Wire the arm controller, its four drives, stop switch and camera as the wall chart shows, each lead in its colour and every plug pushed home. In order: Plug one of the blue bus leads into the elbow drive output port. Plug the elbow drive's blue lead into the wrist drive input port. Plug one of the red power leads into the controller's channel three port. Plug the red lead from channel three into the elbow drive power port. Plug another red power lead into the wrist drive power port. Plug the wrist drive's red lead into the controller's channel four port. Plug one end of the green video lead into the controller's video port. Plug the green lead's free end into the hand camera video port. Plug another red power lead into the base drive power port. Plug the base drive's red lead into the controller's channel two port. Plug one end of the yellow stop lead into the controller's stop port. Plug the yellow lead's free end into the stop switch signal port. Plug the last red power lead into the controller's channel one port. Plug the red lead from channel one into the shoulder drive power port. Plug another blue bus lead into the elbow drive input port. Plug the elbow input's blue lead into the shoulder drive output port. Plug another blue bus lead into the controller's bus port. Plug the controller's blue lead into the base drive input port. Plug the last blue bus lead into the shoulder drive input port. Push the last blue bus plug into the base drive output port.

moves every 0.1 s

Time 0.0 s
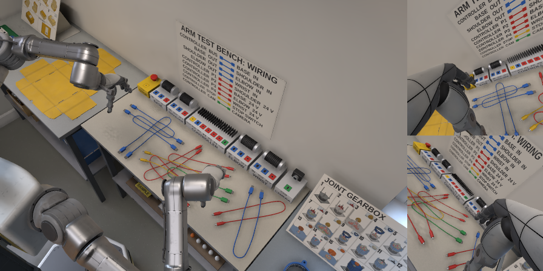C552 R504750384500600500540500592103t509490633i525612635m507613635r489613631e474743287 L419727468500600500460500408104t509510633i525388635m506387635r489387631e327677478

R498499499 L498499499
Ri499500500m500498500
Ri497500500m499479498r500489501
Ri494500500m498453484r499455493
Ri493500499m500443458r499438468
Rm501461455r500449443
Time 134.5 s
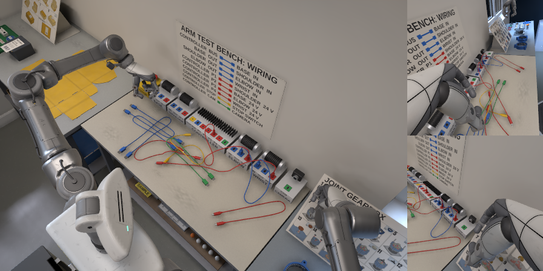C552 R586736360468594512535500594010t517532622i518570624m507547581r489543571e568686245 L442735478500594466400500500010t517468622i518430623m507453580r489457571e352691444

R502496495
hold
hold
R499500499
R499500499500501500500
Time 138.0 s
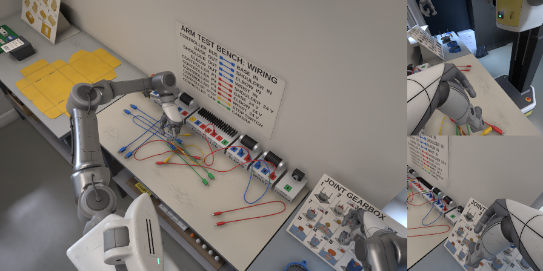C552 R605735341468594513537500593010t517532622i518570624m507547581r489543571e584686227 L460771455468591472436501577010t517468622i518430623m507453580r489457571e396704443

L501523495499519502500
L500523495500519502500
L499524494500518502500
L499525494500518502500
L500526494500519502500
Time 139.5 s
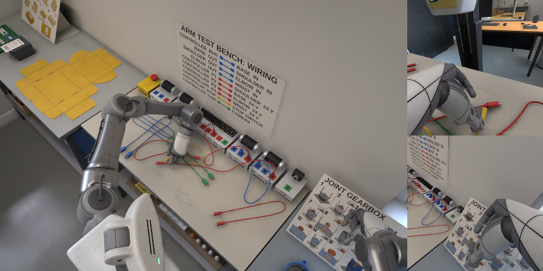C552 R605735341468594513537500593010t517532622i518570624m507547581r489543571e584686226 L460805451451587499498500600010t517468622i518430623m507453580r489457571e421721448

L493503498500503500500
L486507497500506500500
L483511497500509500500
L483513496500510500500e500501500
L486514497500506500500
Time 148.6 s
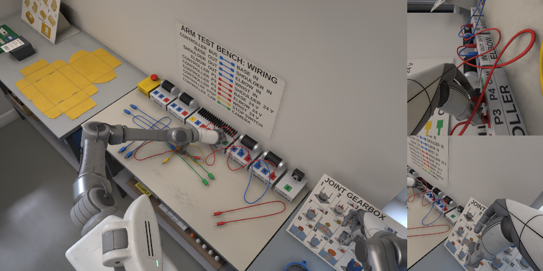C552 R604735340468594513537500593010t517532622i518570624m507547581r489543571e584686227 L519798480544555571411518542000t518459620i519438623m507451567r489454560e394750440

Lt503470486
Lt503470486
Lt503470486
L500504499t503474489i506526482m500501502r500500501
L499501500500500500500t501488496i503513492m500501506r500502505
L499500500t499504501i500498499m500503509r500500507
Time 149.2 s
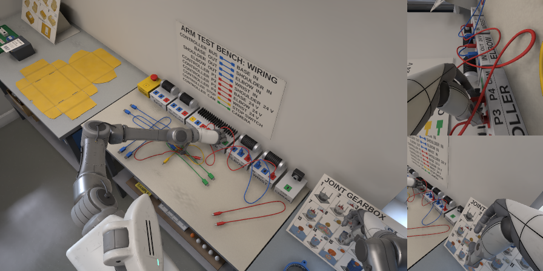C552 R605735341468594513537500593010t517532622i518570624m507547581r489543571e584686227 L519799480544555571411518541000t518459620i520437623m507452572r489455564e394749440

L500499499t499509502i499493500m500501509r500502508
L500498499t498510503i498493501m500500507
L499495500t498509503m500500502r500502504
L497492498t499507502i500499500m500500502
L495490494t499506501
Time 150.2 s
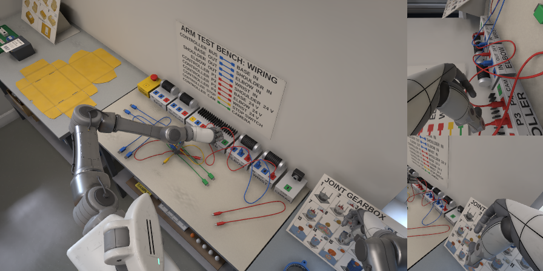C552 R605735341468594513537500593010t517532622i518570624m507547581r489543571e584686226 L513784472544555571411518542011t517469622i518430624m507453581r489457572e389730442

L488471486e490471498
L490476489e492476498
L492480491
L495487494
hold
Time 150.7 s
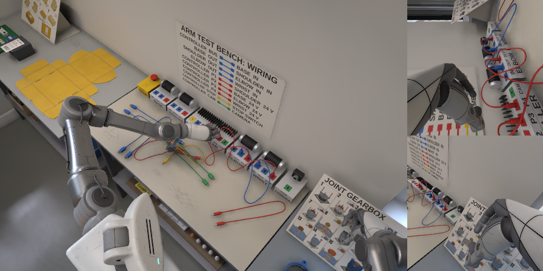C552 R605735341468594513537500593010t517532622i518570624m507547581r489543571e584685227 L509774467544555571411518541010t517468622i518430624m507453581r489457572e384718441

L499498499
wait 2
Lt500501501i499498502
Lt498509507i498488509
Lt495524512i498473512
Lt494533510i499467508
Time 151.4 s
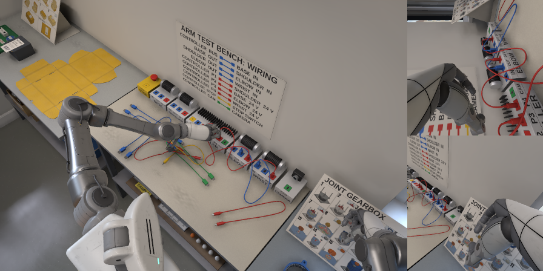C552 R605735341468594513537500593010t517532622i518570624m507547581r489543571e584685227 L509774467544555571411518542038t513485633i516408636m507453581r489457572e384717441

Lt495531503i501474501
Li501487498
Lt499508498
hold
Lt500499500i499500500
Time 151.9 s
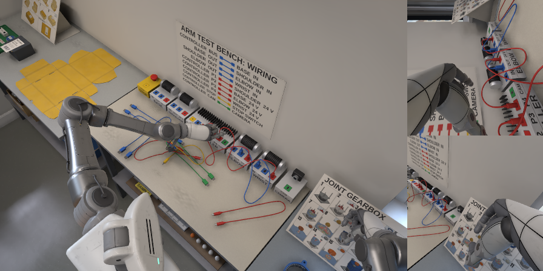C552 R605735341468594513537500593010t517532622i518570624m507547581r489543571e584685227 L509774467544555571411518542072t509509633i517388634m507453581r489457572e384717441

L499500495496498502500t501495500i500504501
L496502488491494504500t501492500i500507501
L494503485488491506500t501491500i500509500
L493503485486490507500t502491500i500509500
L494503486485491507500t502490500i500510500
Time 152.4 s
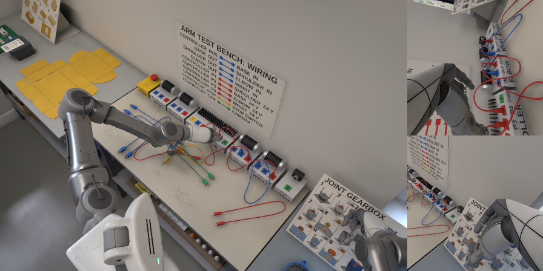C552 R605735341468594513537500593010t517532622i518570624m507547581r489543571e584685227 L506777461530572563405517526053t511496634i516401635m507453581r489457572e387708441

L494503487485491506500t502490500i500510500
L495503488485490505500t502489500i500510500
L495503489485490504500t502489501i500510500
L496503489485491504500t502489500i500511500
L496503490484491503500t502491500i500511500
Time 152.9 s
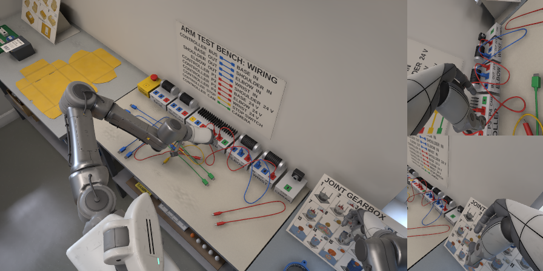C552 R605735341468594513537500593010t517532622i518570624m507547581r489543571e584685227 L503780454513590543401513504027t514479634i516418635m507453581r489457572e392700441

L496504491484490502500t501493500i500511500
L495504492485490502500t501494500i500505500e506491500
L495504492485491501500t501494500i500505500e505491499
L495504491484491500500t501498500i500504500
L495504491484490499500t501497500
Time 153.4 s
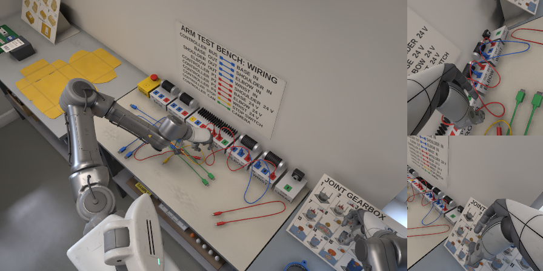C552 R605735341468594513537500593010t517532622i518570624m507547581r489543571e584686227 L501783448506599515402509483014t515471634i517428636m507453581r489457572e393696441

L495505492484490499500t500496499i500505499m500500499r500500499
L494506492484491498500t501488497i502512496m500500497r500500497
L494506493485491497500t500501500i499500500m499500500r500499500
L494507493485491497500t500498500i500502500m499500500r500499500
L494508492485491496500t499505502i499493502m500500501r500500502
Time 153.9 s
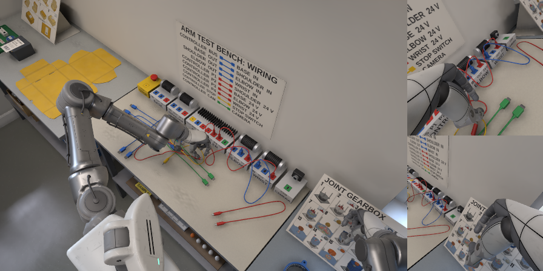C552 R605735341468594513537500593010t517532622i518570624m507547581r489543571e584686227 L498787443511599487407505463006t516466633i517434635m506453580r489456571e390698440

L494509492485491495500
L493510492485490495500
L493511492485490494500
L493512492486491493500
L494514492486491493500
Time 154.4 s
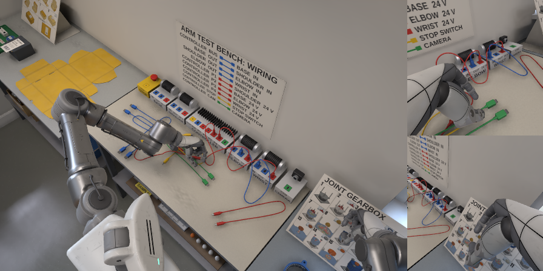C552 R605735341468594513537500593010t517532622i518570624m507547581r489543571e584686227 L496792439524591465415502448012t515469634i517429635m507453580r489457572e383707439

L494517492486491492500
L494519493489492493500
L495520495494495496500
L497515496497498498500
L499507498
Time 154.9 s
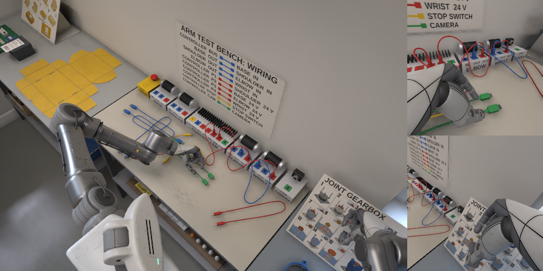C552 R605735341468594513537500593010t517532622i518570624m507547581r489543571e584686227 L494802435536581453422499438012t515469634i517429635m507453580r489457572e376723437

hold
hold
hold
hold
L504502494
L509507489
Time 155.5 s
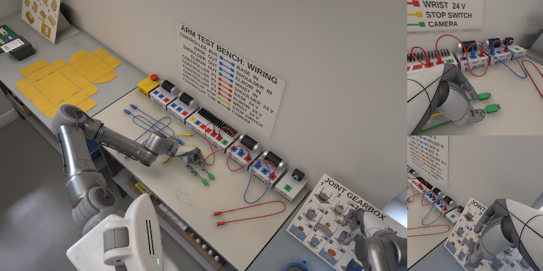C552 R605735341468594513537500593010t517532622i518570624m507547581r489543571e584686227 L495803433536581454422500438012t515469634i517429635m507453580r489457572e377725437

L512511487
L511513487
L509514489
L506514492
L503511495
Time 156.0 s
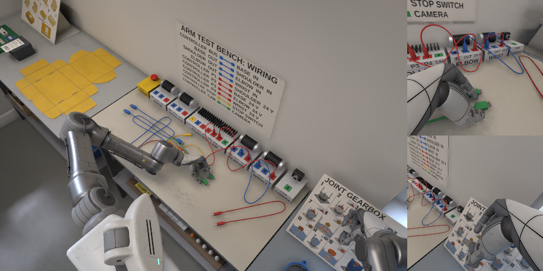C552 R605735341468594513537500593010t517532622i518570624m507547581r489543571e584686227 L500810428536581453421499438012t515469634i517429635m507453580r489457572e381736438

L501508498500499500500
L500504499
L499502499
L500502499500500500500
Lt500501500
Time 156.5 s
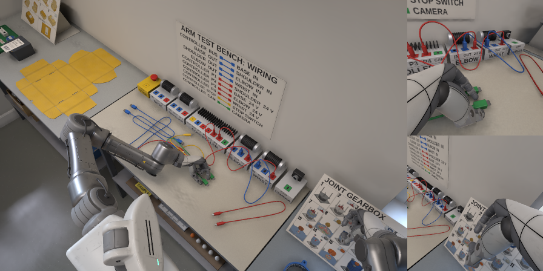C552 R605735341468594513537500593010t517532622i518570624m507547581r489543571e584686227 L501812428536581453422499438011t515469634i517429635m507453580r489457572e381738438

Lt500498500i499502500
L499501499499500501500t501495500i500505500
L499500500499500502500i500505500
Lt501495500i501506500
L499500499t501496500i501506500
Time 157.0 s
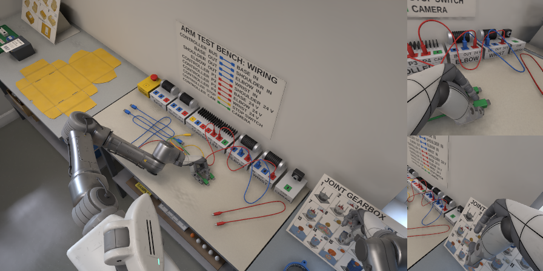C552 R605735341468594513537500593010t517532622i518570624m507547581r489543571e584686227 L501812428535581453422497438004t516464634i517434636m507453580r489457572e382736439

Lt500500499i500502500
Lt501487496i502514495m500500499r500500498
Lt503474490i505527488m500500497r500500497
Lt503470487i505529485m500500496r500500497
Lt502477491i504521491r500500497
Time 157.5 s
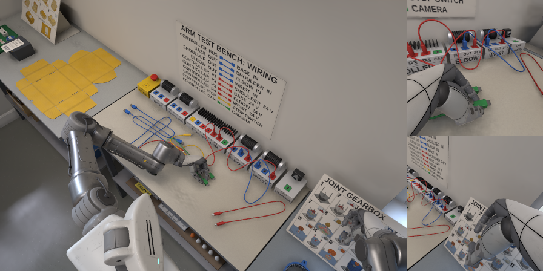C552 R605735341468594513537500593010t517532622i518570624m507547581r489543571e584686227 L501812428535581453422497438002t516463634i517437635m507453577r489457569e382736439

L499498499t501484495i502514495m500500497r500500497
L499492499t501485495m500500497r500500497
L499484500t501485495m500500497r500499497
L498476501t501485495i503516494m500500497r500499497e501476503
L497469502t501485495m500500497r500499497e501468503
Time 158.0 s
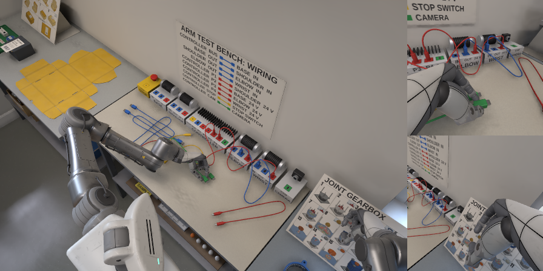C552 R605735341468594513537500593010t517532622i518570624m507547581r489543571e584686227 L500804428535581453422497437002t516463634i517436635m507453572r489456563e382730439

L494461504499499500500t501485495m500500497r500499497
L491455506499498500500t501485495m500500497
L487450509500497500500t502481493i503519492m500499498r500499498
L484449511500496500500t502483494i503518493m500499498r500499499
L483449513500495500500t501485495i502515494m500499499r500499499
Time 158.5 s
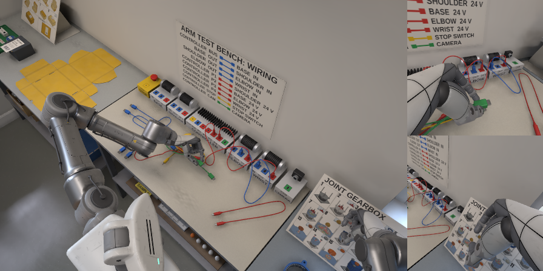C552 R605735341468594513537500593010t517532622i518570624m507547581r489543571e584686227 L494778434538581454426497433002t516463634i518436635m507452568r489454560e375707435

L483449514500495500500t502481493i503519492
L484449512500495500500t502478492i503522491
L486448510500495501500t503474490i505526489
L488447509500494501500t503471487i505529486
L489445508500494501500t504468485i507532484
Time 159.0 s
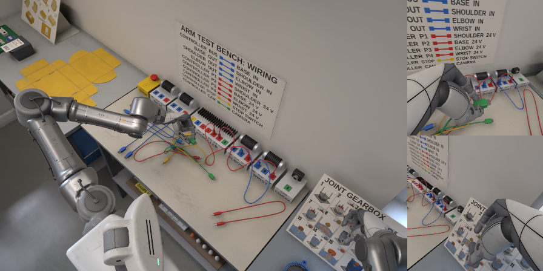C552 R605735341468594513537500593010t517532622i518570624m507547581r489543571e584686227 L487752440542580458433497426002t516462634i517436635m507452568r489454560e363692423

L490446506500494501500t504467484i507533482
L491445506501494500500t504468485
L492444506501494500500t504468485
L492445506500494501500t504467485i507533483
L493445506500494501500t504467485
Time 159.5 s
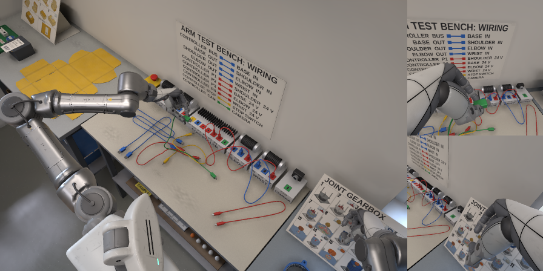C552 R605735341468594513537500593010t517532622i518570624m507547581r489543571e584686227 L482723444547581464443497418002t517462634i517437635m507452568r489454560e357688417

L493444505500494500500t504467484
L493444504500494500500t504467484
L494443504500494501500t504467485
L495444505500494501500t504467485
L495444505500494500500t504467485e514487507
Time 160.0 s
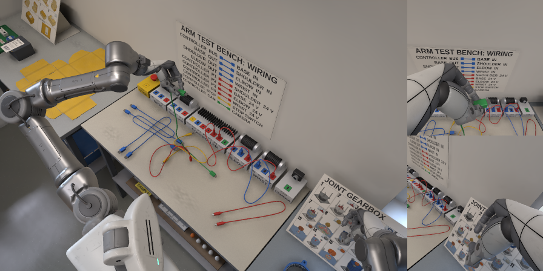C552 R605735341468594513537500593010t517532622i518570624m507547581r489543571e584686227 L479690447551580470454496411002t517462634i517437635m507452568r489454560e360684417

L495445504500495500500t504467485e515485506
L494447503501496500500t504467485
L495453503501496501500t504467484
L497460503500497501500t504467484
L498469502500498500500t504467485
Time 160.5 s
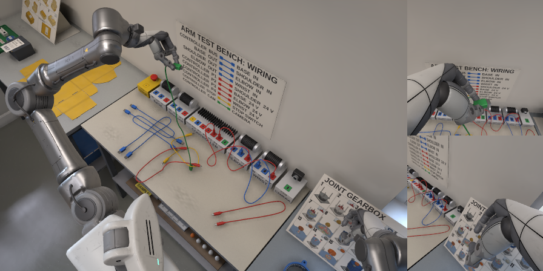C552 R605735341468594513537500593010t517532622i518570624m507547581r489543571e584686227 L477666449553581473460496409002t517462634i517437635m507452568r489454560e368677420

L498476501500498500500t503470486i506530485
L498486500t502478491i504523490m500499499
Lt501486495i503515494r500499499
Lt501486495r500499500
Lt501485495
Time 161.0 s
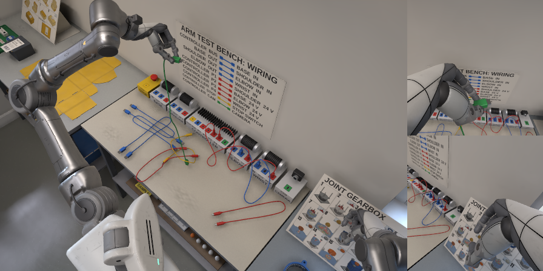C552 R605735341468594513537500593010t517532622i518570624m507547581r489543571e584686227 L476660450553581474461496408003t516463634i518436635m507451567r489453559e371674421

Lt501485495
Lt501485495r500501500
Lt501485495m500501501
Lt501485495
Lt501485495i502515495
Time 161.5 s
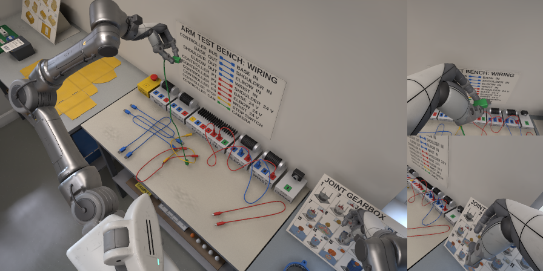C552 R605735341468594513537500593010t517532622i518570624m507547581r489543571e584686227 L476660450553581474461496408003t516463634i518436635m507451568r489454560e371674421

Lt501485495
Lt502485495
Lt502485495i502516494
Lt502485495
Lt502485495
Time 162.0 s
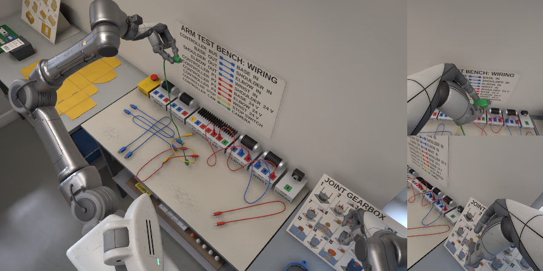C552 R605735341468594513537500593010t517532622i518570624m507547581r489543571e584686227 L476660450553581474461496408003t516463634i518436635m507452568r489454560e371674421

Lt502485495
Lt502485495
Lt502485495
Lt502485495
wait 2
L501490502
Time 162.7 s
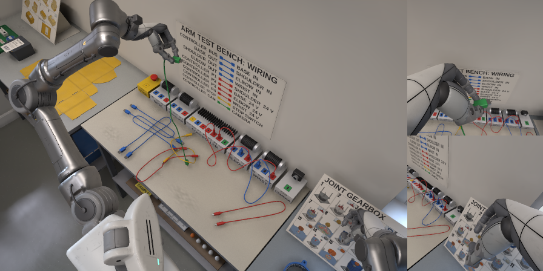C552 R605735341468594513537500593010t517532622i518570624m507547581r489543571e584686227 L476660450553581474461496408003t516463634i518436635m507452568r489454560e371674421

L504480504
L506474506501500500500
L507471507t502483495i502517494
L507470507t502485495i502516494e523483503
L507470507t502482494i503519493e523482501
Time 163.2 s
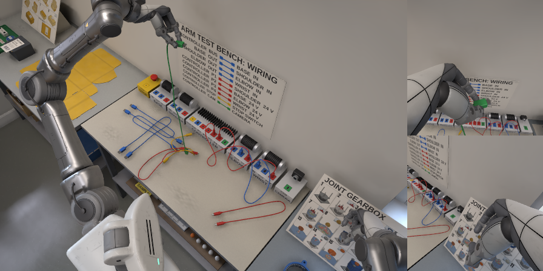C552 R605735341468594513537500593010t517532622i518570624m507547581r489543571e584686227 L479648453553581474461496408003t516463634i517436635m507452568r489454560e381667423

L506473505t503478492i504523491
L505479504t502482494i503519493
L502488502t502483494i503517493m500499499
Lt502485495i503515494
Lt502485495
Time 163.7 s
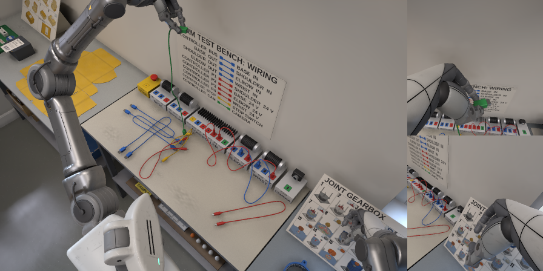C552 R605735341468594513537500593010t517532622i518570624m507547581r489543571e584686227 L482638456553581475461496408003t516463634i517436635m507451567r489454560e388662423

L498499500t502485495
Lt502485495m500501501
L499499499t502485495
hold
hold
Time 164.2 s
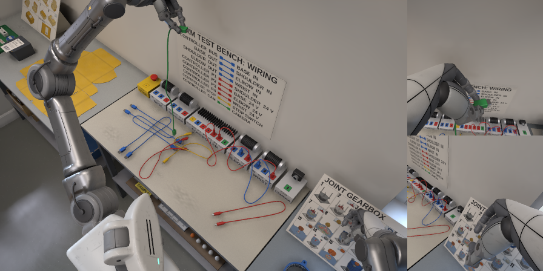C552 R605735341468594513537500593010t517532622i518570624m507547581r489543571e584686227 L482638456553581475461497408003t516463634i518436635m507452568r489454560e388662423

hold
hold
hold
hold
hold
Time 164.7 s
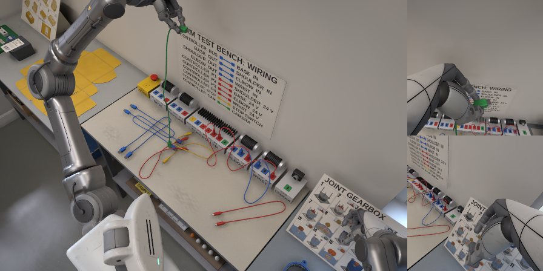C552 R605735341468594513537500593010t517532622i518570624m507547581r489543571e584686227 L482638456553581475461497408003t516463634i518436635m507452568r489454560e388662423

hold
hold
hold
hold
hold
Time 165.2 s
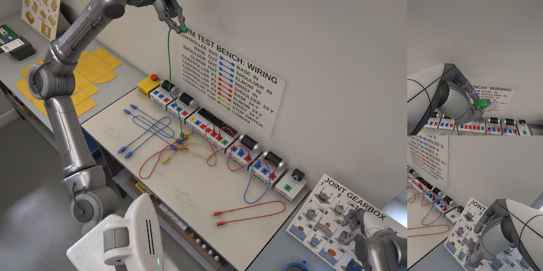C552 R605735341468594513537500593010t517532622i518570624m507547581r489543571e584686227 L482638456553581475461497408003t516463634i518436635m507452568r489454560e388662423

hold
hold
hold
hold
hold
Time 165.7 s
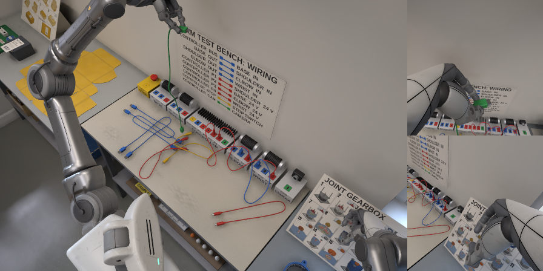C552 R605735341468594513537500593010t517532622i518570624m507547581r489543571e584686227 L482638456553581475461497408003t516463634i518436635m507452568r489454560e388662423

hold
hold
hold
hold
hold
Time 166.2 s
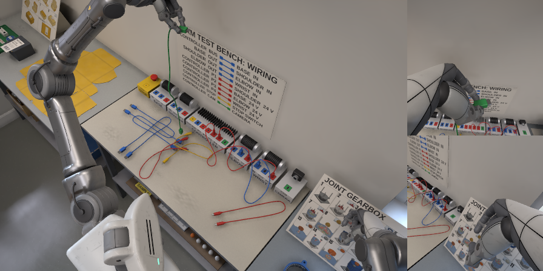C552 R605735341468594513537500593010t517532622i518570624m507547581r489543571e584686227 L482638456553581475461497408003t516463634i518436635m507452568r489454560e388662423

hold
hold
hold
hold
hold
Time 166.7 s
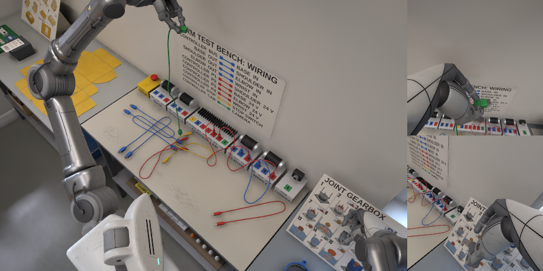C552 R605735341468594513537500593010t517532622i518570624m507547581r489543571e584686227 L482638456553581475461497408003t516463634i518436635m507452568r489454560e388662423

hold
hold
hold
hold
hold
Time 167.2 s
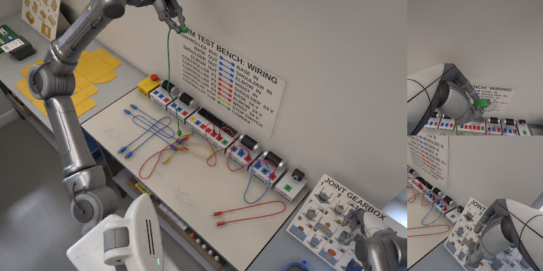C552 R605735341468594513537500593010t517532622i518570624m507547581r489543571e584686227 L482638456553581475461497408003t516463634i518436635m507452568r489454560e388662423

hold
hold
hold
hold
hold
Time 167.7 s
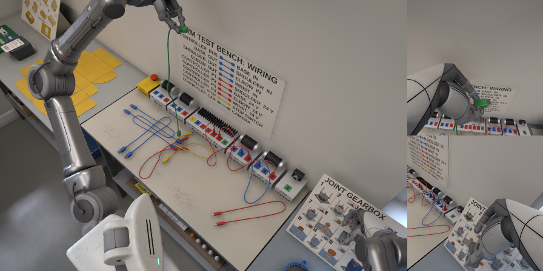C552 R605735341468594513537500593010t517532622i518570624m507547581r489543571e584686227 L482638456553581475461497408003t516463634i518436635m507452568r489454560e388662423

hold
hold
hold
hold
hold
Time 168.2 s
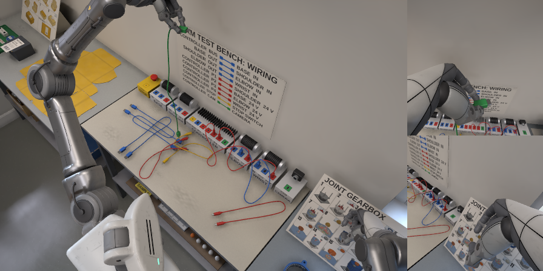C552 R605735341468594513537500593010t517532622i518570624m507547581r489543571e584686227 L482638456553581475461497408003t516463634i518436635m507452568r489454560e388662423

hold
hold
hold
Lt504485495i502515495
hold
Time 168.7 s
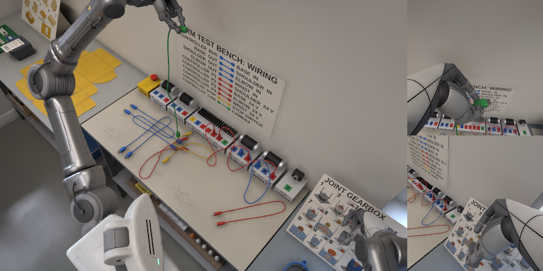C552 R605735341468594513537500593010t517532622i518570624m507547581r489543571e584686227 L482638456553581475461497408003t516463634i518436635m507452568r489454560e388662423

hold
hold
hold
hold
Lt504485495
